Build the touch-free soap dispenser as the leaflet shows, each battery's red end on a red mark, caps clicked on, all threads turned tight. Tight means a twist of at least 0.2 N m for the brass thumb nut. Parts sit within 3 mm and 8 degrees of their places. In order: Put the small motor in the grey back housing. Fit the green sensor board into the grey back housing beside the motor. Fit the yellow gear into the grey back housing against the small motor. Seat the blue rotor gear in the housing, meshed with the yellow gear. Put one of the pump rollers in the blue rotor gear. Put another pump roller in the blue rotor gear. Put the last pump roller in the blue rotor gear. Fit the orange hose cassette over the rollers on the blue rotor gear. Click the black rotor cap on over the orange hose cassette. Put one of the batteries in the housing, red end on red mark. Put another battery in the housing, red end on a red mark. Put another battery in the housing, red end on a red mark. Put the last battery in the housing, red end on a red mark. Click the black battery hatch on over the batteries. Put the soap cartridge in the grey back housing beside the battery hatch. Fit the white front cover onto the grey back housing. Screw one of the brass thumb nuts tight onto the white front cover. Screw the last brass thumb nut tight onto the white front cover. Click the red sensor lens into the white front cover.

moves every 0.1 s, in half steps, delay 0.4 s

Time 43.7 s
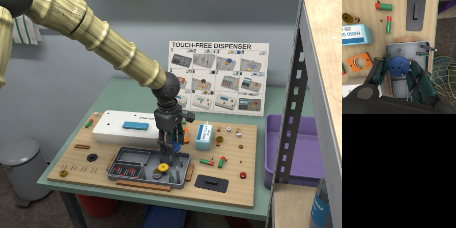C536 R482682463501600500443501418050e410535425

R498502499
hold
hold
hold
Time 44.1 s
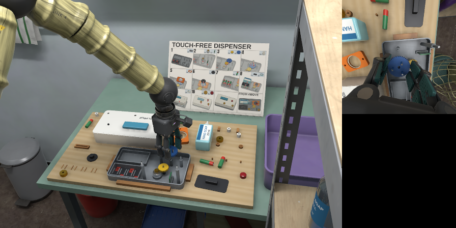C536 R482685463501600500443500418050e410536426

hold
R500504500
R502510501500502500500
R502512501
R500510500
R498514499
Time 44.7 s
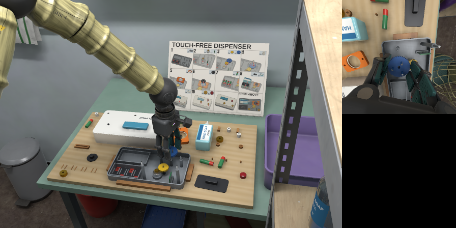C536 R482685463501600500443500418050e411537426

R498520499
R500524500
R500522500
R500514500
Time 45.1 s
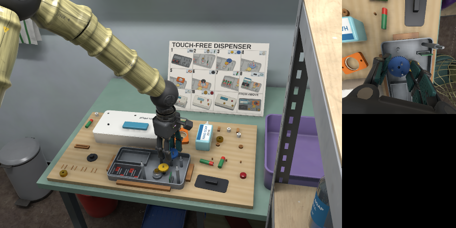C536 R482688463500600500443500418050e412538427

R500508500
hold
hold
hold
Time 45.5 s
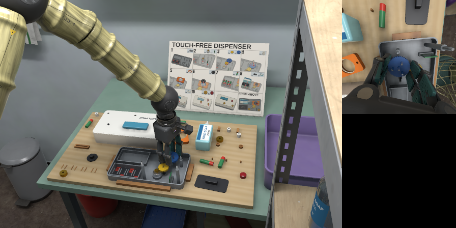C536 R482693463500600500443500418050e415541429

R500502500501500498510
R500502500501500498507
hold
hold
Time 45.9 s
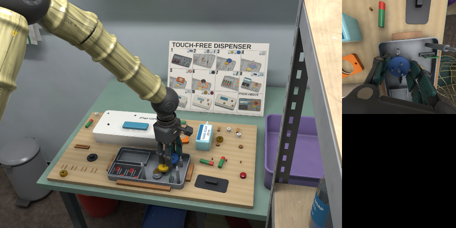C536 R482693463500600500443500418050e415541429

R499502498500500500500
hold
hold
hold
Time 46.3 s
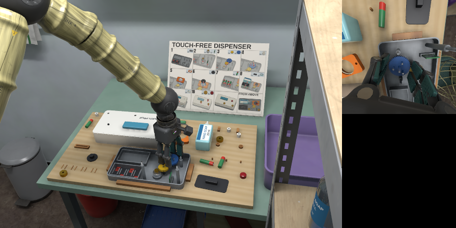C536 R482693463501600500443500418057e414541429

hold
hold
hold
R500482500
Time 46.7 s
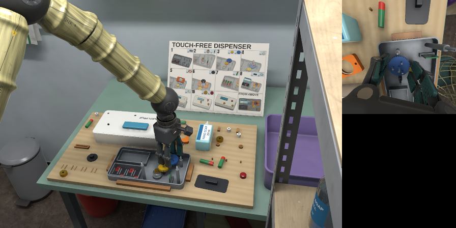C536 R482693463500600499442500418057e414541429

R494464505500500500487
R472454525
R448458552501498498473
R429472573
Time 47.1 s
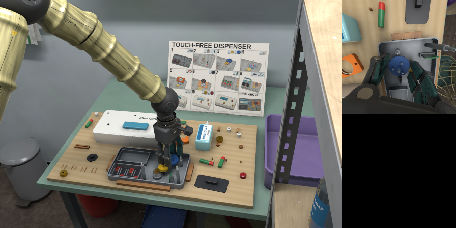C536 R482693463500600499442500418057e414540429

R418486583500500500500
R415494586
R414496588
R412498587
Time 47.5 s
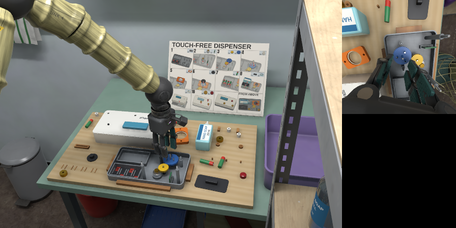C536 R474684471501600500443500418030e401537431

R412500587
R416498588
R414498588
R414498588
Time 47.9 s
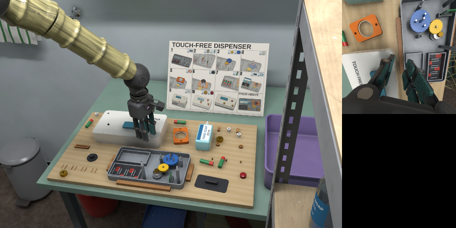C536 R455683490501600499443500418030e384542438

R415500586
R415498586
R414500588
R414500588
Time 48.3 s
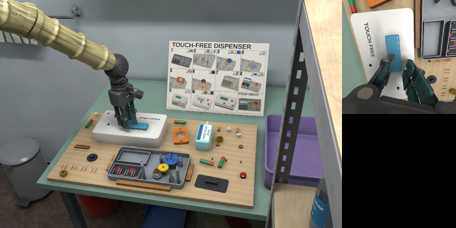C536 R436683510501600499443500418030e370548444

R415504586
R423514578e488536521
R436526565e500534521
R461534543e500534521
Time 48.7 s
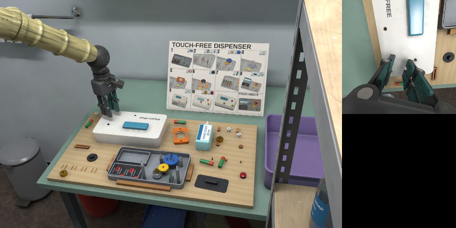C536 R417683529501600499443500418030e358557449

R479538523e499530516
R493532509e503520511
R500522500e504510507
R503512497e503504503
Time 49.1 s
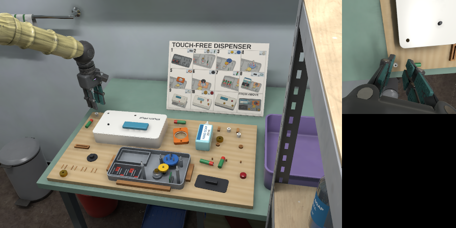C536 R401687545501600499443500418030e355565454

hold
hold
hold
R500500500
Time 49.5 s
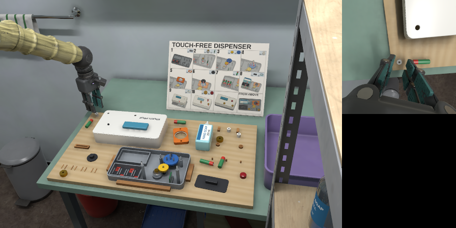C536 R400693547501600500443500418030e356569456

hold
hold
hold
hold
hold
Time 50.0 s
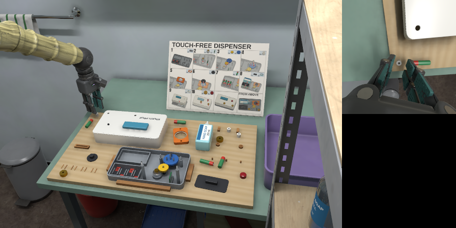C536 R400694547501600500443501418030e356569456

hold
R498514499
R498528499
R500530500
R500520500
R498510499
R498504499
hold
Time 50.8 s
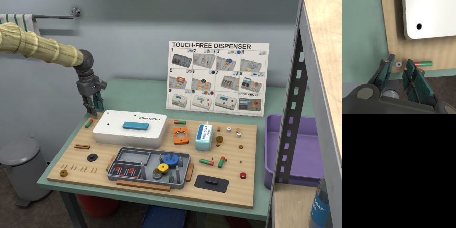C536 R400698547501600500443501418030e356571458

R500500500500500500470
hold
hold
hold
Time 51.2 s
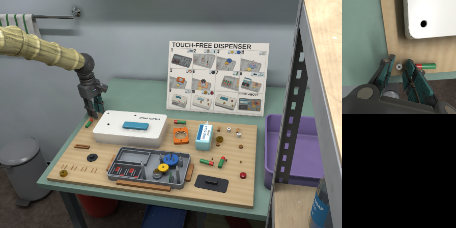C536 R400700547501600500443501418030e356572458

hold
hold
hold
hold
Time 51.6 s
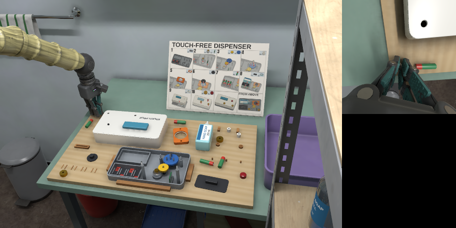C536 R400700547501600500443501418008e356572458

hold
R501482498
R504460495
R518440480500498500500
R536432462500494500500
R561444440500492500500
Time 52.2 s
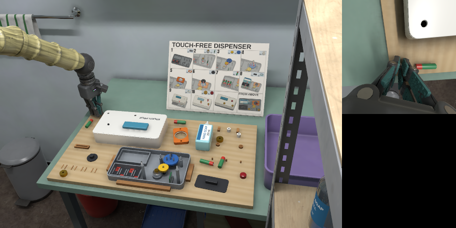C536 R400700547501600500443501418008e356571458

R578464423498492501500
R586480417498490501500
R588490417498488499500
R587494415498488499500
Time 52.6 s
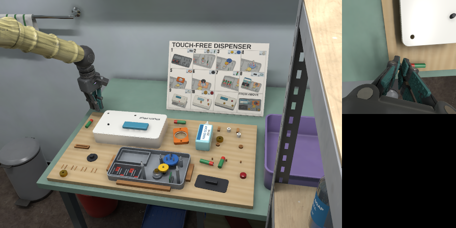C536 R406687541501600501445501416008e359559451

R587494415500488500500
R587494415500488500500
R587494415498488499500
R587492415499486498500
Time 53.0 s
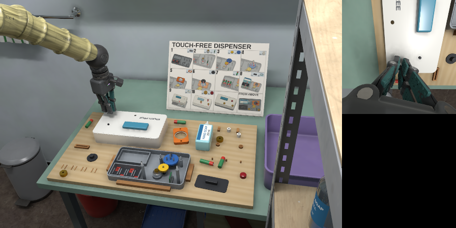C536 R425683523500600500452500412008e373548444

R587492415499486498500
R585492414498488499500
R587494415500490500500
R586496417500490500500
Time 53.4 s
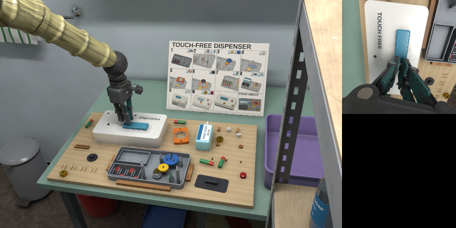C536 R444682504500600500461500408008e388540436

R586496417498490499500
R578500423498490499500
R566508436
R546516455501496498500
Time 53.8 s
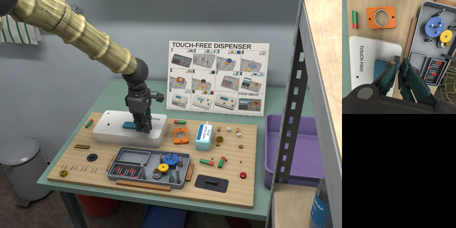C536 R464680485500600501470501405008e405534426

R529524471
R512522487
R501516498
R498508501
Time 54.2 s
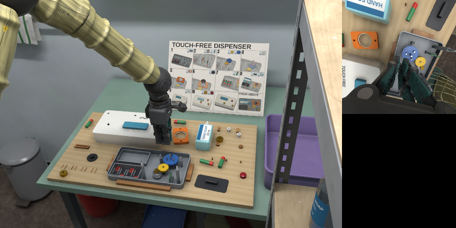C536 R480681469500600500475500403008e418533418

R498504499
hold
hold
hold
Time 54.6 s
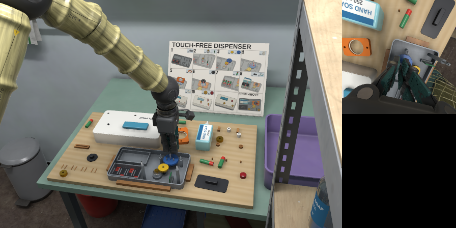C536 R483686466500600500476500403008e421535419

hold
hold
R498504499
R498508501
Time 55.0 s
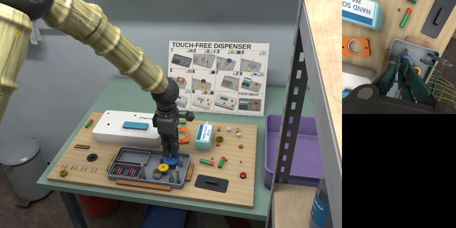C536 R483686466501600500476500403008e421536419

R498508501
R500508500
R501510498
R501510498
R498506499
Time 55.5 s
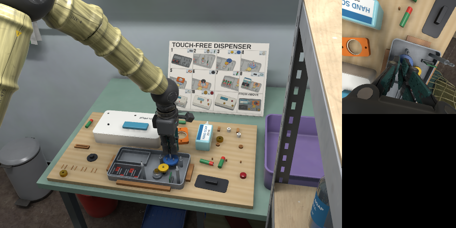C536 R482688466500600500476500403008e421536420

R498502499
hold
hold
R500498500498500499510
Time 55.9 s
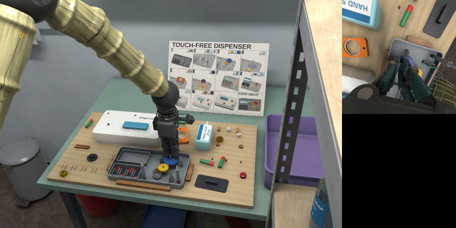C536 R483690466500600500476500403008e422537420

R500498500498500499506
hold
R498500499
hold
hold
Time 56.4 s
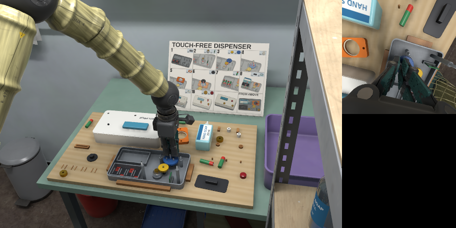C536 R483690466501600500476500403014e422538421

hold
R498482499
R503466503500498500506
R520462516
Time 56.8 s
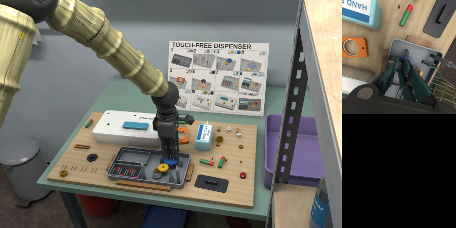C536 R483690466501600499476500403014e422538421

R543468531500498500509
R571482550500496500500
R587496560500494500500
R592504564500494500500
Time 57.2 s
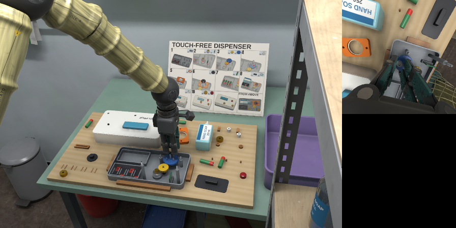C536 R484684468501600500477500403020e421536420

R591506566502494501500
R591508566502492499500
R591508566502492499503
R591510566501494498503
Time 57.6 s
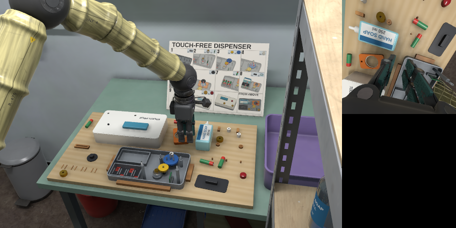C536 R502682480500600499481499402028e430545425

R590512563501494498500
R580518556502494499500
R564522544
R541526531502498499500
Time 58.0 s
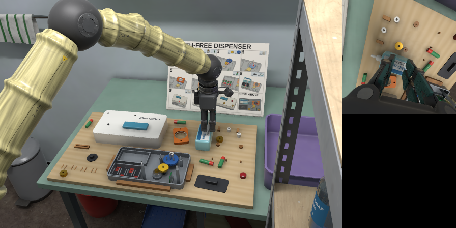C536 R523684495500600499486499401031e442563431

R522528519
R509524507
R499516502
R496508499
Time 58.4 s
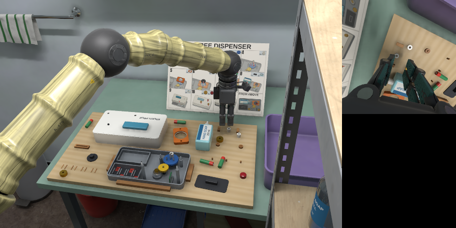C536 R538689505500600499489499401031e452582435

hold
hold
hold
hold
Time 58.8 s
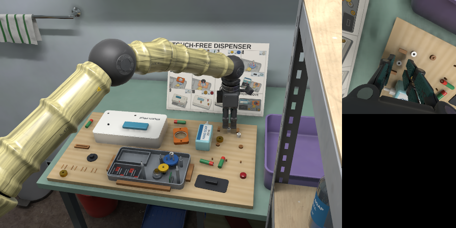C536 R539694505500600499489499401031e454586436

hold
hold
R498512499501498498500
R498526501
R498526501
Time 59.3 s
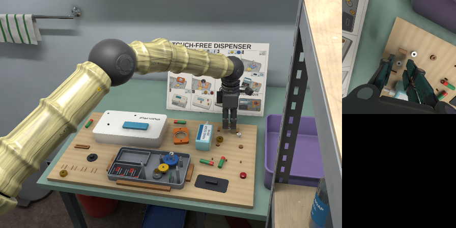C536 R539694505500600499489500401031e454586436

R498518499
R499508498
R498502499
hold
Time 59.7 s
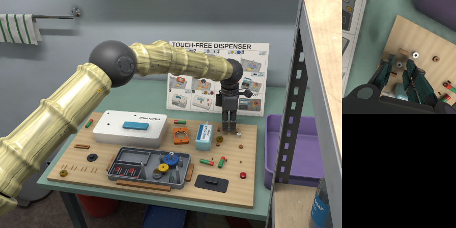C536 R539698506501600500490500401031e454588436

R498498499500500500469
hold
hold
hold
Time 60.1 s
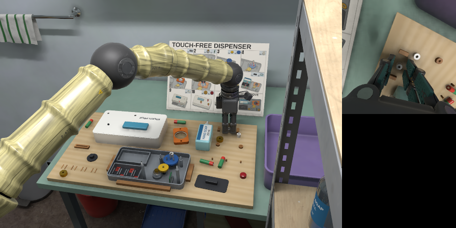C536 R539700506501600500490500401031e454589437

hold
hold
hold
hold
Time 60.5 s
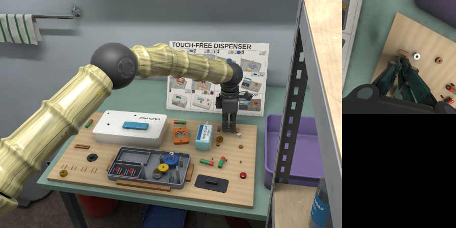C536 R539700506501600500490500401008e454589437

hold
R496480499
R491458495
R467442476501494498500
R438440455500490500500
R413446440500486500500
R401458432498482499500
R396468426498480501500
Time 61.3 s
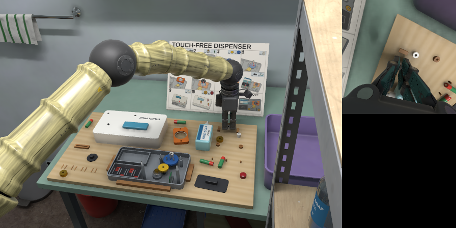C536 R537694505501600500490500400008e451580435

R397474425497478503500
R401480424498478501500
R401482424498480501500
R397480425498480501500
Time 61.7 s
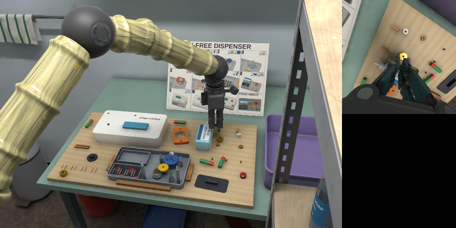C536 R519684491502600501502501400008e440554425

R396480426498482501500
R409496434498486501500
R428514448497490503500
R460530472497494503500
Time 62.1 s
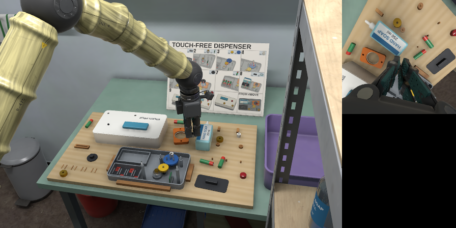C536 R497680475502600501518501402008e430536413

R486538490
R496532499
R500520500
R499508498
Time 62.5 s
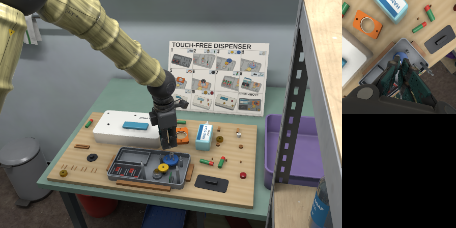C536 R479680462501600501528500404008e424529408

R498504499
hold
hold
hold
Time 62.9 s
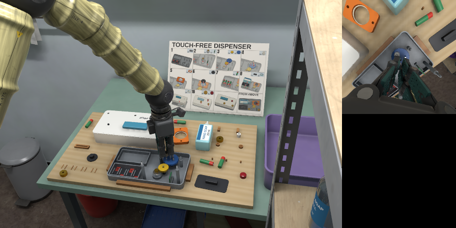C536 R479686462500600500528500404008e427532410

hold
hold
R498504499
R500508500
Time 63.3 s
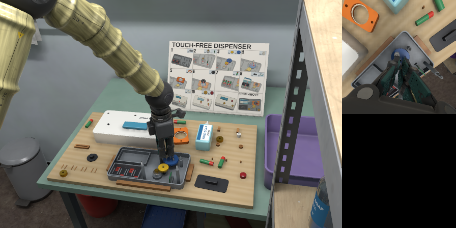C536 R478686462500600500528500404008e427532411

R500510500
R500510500
R498506499
R498502499
hold
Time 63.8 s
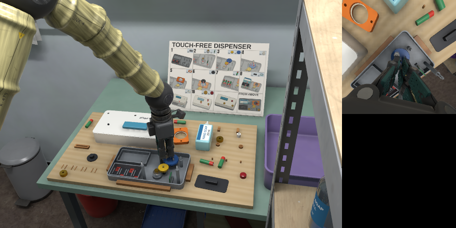C536 R479688462500600500528500404008e427533411

hold
R498498499501500498510
R498498499501500498506
hold
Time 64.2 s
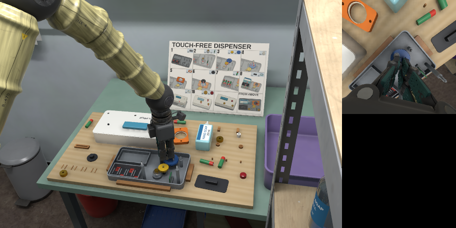C536 R478689462500600500528500404008e428533412

R500500500
hold
hold
R503484503500498500500
R512468508500494500509
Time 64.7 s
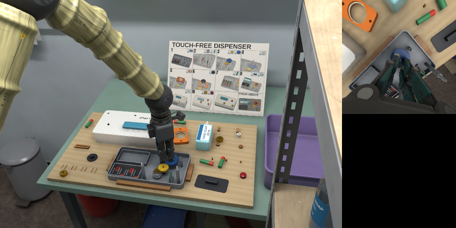C536 R478689462501600500528500404014e427533412

R540468520500482500500
R571478535500472500516
R593494547499460502500
R603502555500450500500
